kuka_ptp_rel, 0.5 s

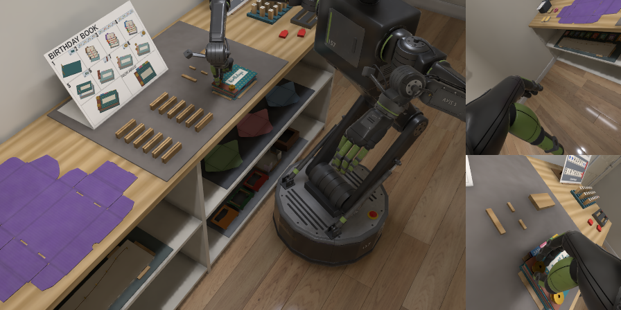R joints 95 50 -115 104 -90 105 4, 381 -329 860, 1 -1 -100, -64 -77 0, 17, tips 15 32 124, 24 64 126, 6 63 125, -10 42 56, -22 41 52. L joints 92 88 -63 119 85 -83 31, 402 391 1098, 0 -1 -100, -100 0 0, 96, tips 15 12 123, 21 -106 124, 4 -106 125, -13 -107 122, -28 -104 102. Torso joints 396. Base. Camera 1096 944 1990, -36 -59 -73, -85 53 -2

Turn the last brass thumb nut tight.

R: PTP_REL {A1 -4.37, A2 5.98, A3 6.00, A4 -15.38, A5 24.43, A6 -7.38, A7 36.47}
R: GRIP(2.2)
R: SET_thumb({thumb_x -0.1, thumb_y -0.8, thumb_z 1.0})
R: SET_ring({ring_x 0.4, ring_y 1.7, ring_z -0.7})
L: PTP_REL {A1 -0.07, A2 0.17, A3 -0.06, A4 0.13, A5 -0.01, A6 0.18, A7 0.00}
SET_torso({t1 0.8})
